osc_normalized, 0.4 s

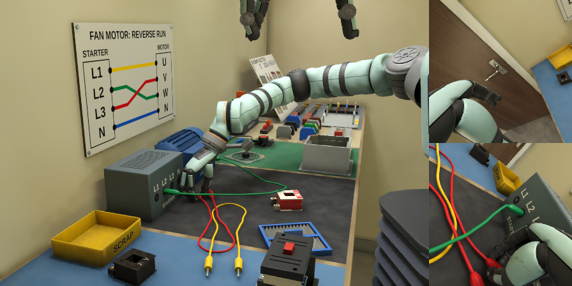R 580 -186 12, 1 0 -100, 87 50 1, 8, tips 12 29 103, 20 48 106, 5 51 104. L 467 311 392, 0 0 -100, -100 0 0, 80, tips 13 6 105, 18 -86 105, 3 -86 105. Base. Camera 558 702 391, -2 -96 -27, -100 2 -1

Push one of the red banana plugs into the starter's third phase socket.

[-0.002, 0.025, 0.075, 0.000, 0.001, 0.007, 1.00, 0.000, 0.000, 0.000, 0.000, 0.000, 0.000, 0.000, 0.000, 0.000, 0.000, 0.000, 0.000, 0.000, 0.000, 0.000, -0.97, 0.000, 0.000, 0.000, 0.000, 0.000, 0.000, 0.000, 0.000, 0.000, 0.000, 0.000, 0.000]
